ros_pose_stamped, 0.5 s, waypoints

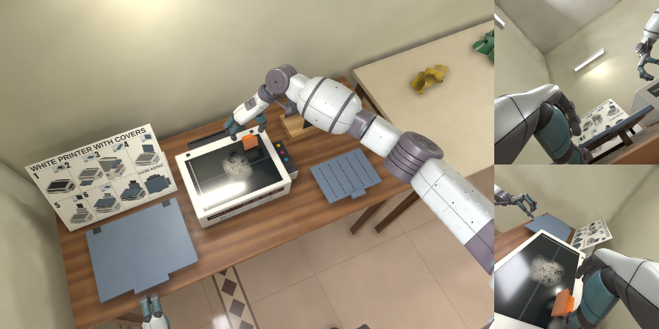R 851 4 201, 0 2 -100, 18 98 2, 80, tips 21 8 153, 30 108 155, 6 108 155. L 508 518 74, 96 -5 -27, -27 1 -96, 16, tips 21 -9 153, 29 -44 130, 7 -47 128. Base. Camera 241 284 1251, 42 -19 -89, -44 -90 -1
right_pose: {position: {x: 0.8514, y: 0.0038, z: 0.2007}, orientation: {x: 0.089, y: 0.996, z: 0.011, w: 0.001}}
right_gripper: {position: 0.0801}
right_thumb: {thumb_x: 0.0214, thumb_y: 0.0077, thumb_z: 0.1535}
right_index: {index_x: 0.0299, index_y: 0.1081, index_z: 0.1548}
right_middle: {middle_x: 0.0060, middle_y: 0.1083, middle_z: 0.1548}
left_pose: {position: {x: 0.5077, y: 0.5179, z: 0.0737}, orientation: {x: -0.548, y: 0.577, z: -0.440, w: 0.416}}
left_gripper: {position: 0.0156}
left_thumb: {thumb_x: 0.0214, thumb_y: -0.0094, thumb_z: 0.1531}
left_index: {index_x: 0.0286, index_y: -0.0439, index_z: 0.1301}
left_middle: {middle_x: 0.0074, middle_y: -0.0469, middle_z: 0.1278}
base: {forward: 0.0000, left: 0.0000, turn_left: 0.000}

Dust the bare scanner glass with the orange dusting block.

right_pose: {position: {x: 0.8535, y: 0.0002, z: 0.1916}, orientation: {x: 0.015, y: 1.000, z: 0.001, w: -0.007}}
right_gripper: {position: 0.0797}
right_thumb: {thumb_x: 0.0218, thumb_y: 0.0081, thumb_z: 0.1534}
right_index: {index_x: 0.0299, index_y: 0.1076, index_z: 0.1548}
right_middle: {middle_x: 0.0060, middle_y: 0.1078, middle_z: 0.1548}
left_pose: {position: {x: 0.5075, y: 0.5185, z: 0.0736}, orientation: {x: -0.547, y: 0.578, z: -0.440, w: 0.416}}
left_gripper: {position: 0.0157}
left_thumb: {thumb_x: 0.0213, thumb_y: -0.0093, thumb_z: 0.1530}
left_index: {index_x: 0.0286, index_y: -0.0440, index_z: 0.1301}
left_middle: {middle_x: 0.0074, middle_y: -0.0468, middle_z: 0.1277}
base: {forward: 0.0007, left: -0.0004, turn_left: 0.000}
